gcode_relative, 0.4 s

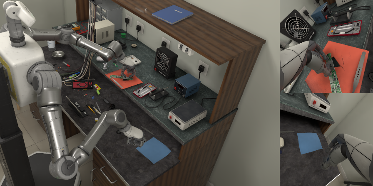R 388 -520 134, 0 0 -100, 69 -72 0, 8, tips 17 33 122, 19 68 124, 7 47 80, -11 44 71. L 707 -56 176, -5 4 -100, -79 62 6, 7, tips 17 -33 123, 18 -67 123, 7 -47 80, -11 -43 71. Base. Camera -344 -1241 1341, 55 55 -63, 75 -65 9

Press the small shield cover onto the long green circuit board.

T1 G91 G1 X0.0 Y0.0 Z0.0 A0.0 B0.0 C0.0 S8.2
T2 G91 G1 X0.2 Y0.3 Z-7.6 A0.0 B0.0 C0.0 S8.2
T2 M100 (index) -0.5 -1.0 0.6
